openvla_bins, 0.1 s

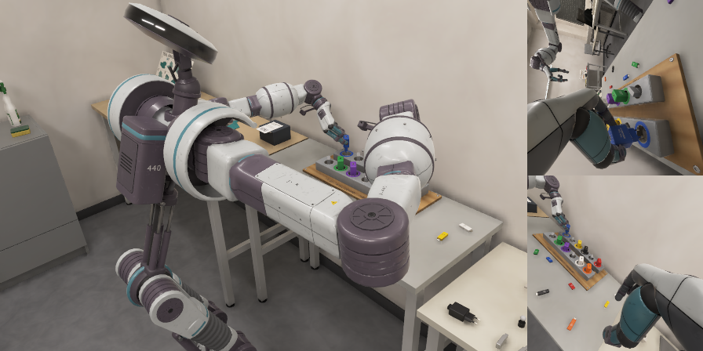R 403 -1 1306, 10 87 49, 62 -44 65, 37, tips 21 18 153, 21 98 155, 8 55 93. L 348 -160 1985, 76 60 24, 14 -52 84, 22, tips 23 -28 153, 23 -85 155, 9 -56 78. Base. Camera 1008, -9 -86 -50

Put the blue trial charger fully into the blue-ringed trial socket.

128 128 128 128 128 128 78 128 128 128 128 128 128 128 128 128 128 133 131 128 128 128 17 128 128 128 128 128 128 128 128 128 128 128 128
